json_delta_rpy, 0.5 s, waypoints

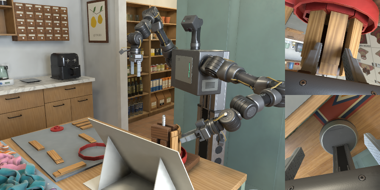R 453 -11 354, 0 0 -100, 0 -100 0, 110. L 418 537 139, 67 -56 -49, 64 77 0, 39. Base. Camera 936 1411 563, -34 -91 -22, -94 35 0

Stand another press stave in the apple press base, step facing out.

{"right": {"position": {"x": -0.2, "y": 0.4, "z": 0.0}}, "left": {"position": {"x": -19.0, "y": 15.8, "z": 48.5}, "rotation": {"roll": -0.2, "pitch": -0.3, "yaw": 0.0}}}
